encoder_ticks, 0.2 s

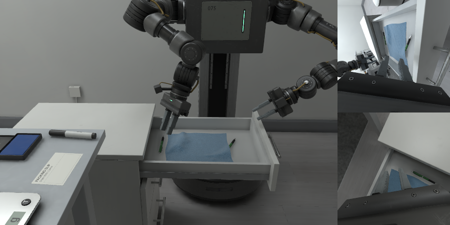R joints 100 14 -124 93 -75 -10 41, 587 -237 155, 25 -34 -91, -79 -61 1, 27. L joints 57 54 -86 117 -25 5 120, 428 115 140, 9 -86 -50, 35 50 -79, 27. Torso joints 488. Camera 1571 -152 708, -89 -7 -44, -6 100 -2
3189,2208,640,3104,1197,1929,2509,27,2694,2663,1066,3378,1762,2106,3414,27,488

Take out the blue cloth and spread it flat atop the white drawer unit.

3121,2173,622,3030,1237,1892,2487,27,2740,2603,1033,3391,1739,2052,3362,27,487
